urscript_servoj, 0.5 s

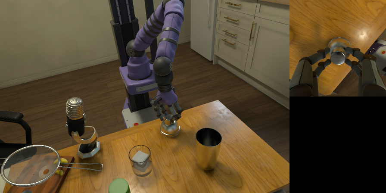R joints 136 -44 119 111 53 50 107, 541 -1 98, 11 0 -99, -86 -50 -9, 38, tips 18 -27 147, 18 27 147, -18 27 147, -18 -27 147. Torso joints 293. Camera 1166 -233 702, -80 17 -58, 30 95 -13
servoj([2.3745, -0.7636, 2.0812, 1.9333, 0.9171, 0.8770, 1.8640])
rq_move(178)
set_thumb([0.018, -0.027, 0.147])
set_index([0.018, 0.027, 0.147])
set_middle([-0.018, 0.027, 0.147])
set_ring([-0.018, -0.027, 0.147])
set_torso([0.293])

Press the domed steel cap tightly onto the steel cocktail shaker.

servoj([2.3775, -0.7681, 2.0860, 1.9353, 0.9241, 0.8721, 1.8587])
rq_move(233)
set_thumb([0.018, -0.004, 0.139])
set_index([0.018, -0.004, 0.135])
set_middle([-0.018, -0.005, 0.135])
set_ring([-0.018, 0.004, 0.135])
